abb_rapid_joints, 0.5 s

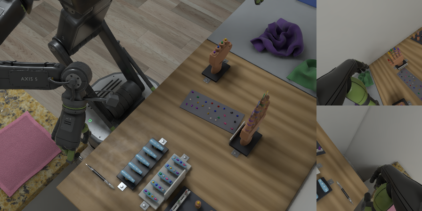R joints 53 78 -61 119 45 -99 108, 400 -453 957, -1 0 -100, 33 -94 0, 16, tips 17 25 106, 17 69 108, 6 43 75, -10 40 66, -21 39 60. L joints 103 30 -73 98 70 -97 64, 522 94 1201, 0 0 -100, -100 0 0, 96, tips 15 12 123, 21 -106 124, 4 -106 125, -13 -107 122, -28 -104 102. Torso joints 460. Base. Camera 834 -586 1757, -38 40 -84, 77 64 -4
T_ROB_R: MoveAbsJ [52.7,78.4,-61.4,118.8,44.9,-98.7,107.7], vmax, fine, tool0;
T_ROB_R: g_MoveTo 15.7;
T_ROB_R: Set_thumb [17.4,25.1,106.4];
T_ROB_R: Set_index [17.4,68.5,107.8];
T_ROB_R: Set_middle [6.3,43.1,74.6];
T_ROB_R: Set_ring [-9.7,40.4,66.3];
T_ROB_R: Set_little [-21.2,39.2,59.6];
T_ROB_L: MoveAbsJ [102.9,30.4,-73.1,98.3,70.0,-96.9,63.7], vmax, fine, tool0;
T_ROB_L: g_MoveTo 96.0;
T_ROB_L: Set_thumb [15.1,12.0,123.1];
T_ROB_L: Set_index [21.1,-105.7,124.2];
T_ROB_L: Set_middle [4.0,-106.2,125.3];
T_ROB_L: Set_ring [-12.5,-106.9,121.5];
T_ROB_L: Set_little [-28.1,-104.4,102.2];
Set_torso [460.1];
Set_base [0.0,0.0,0.0];

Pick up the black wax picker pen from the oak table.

T_ROB_R: MoveAbsJ [48.3,68.5,-68.3,106.9,41.7,-101.1,127.9], vmax, fine, tool0;
T_ROB_R: Set_thumb [16.7,24.3,106.2];
T_ROB_R: Set_index [17.5,68.6,107.8];
T_ROB_R: Set_middle [5.6,43.2,74.3];
T_ROB_R: Set_ring [-9.7,40.4,65.9];
T_ROB_R: Set_little [-20.7,39.1,59.1];
T_ROB_L: MoveAbsJ [102.9,30.4,-73.0,98.4,70.1,-96.9,63.7], vmax, fine, tool0;
Set_base [-0.1,0.1,0.0];
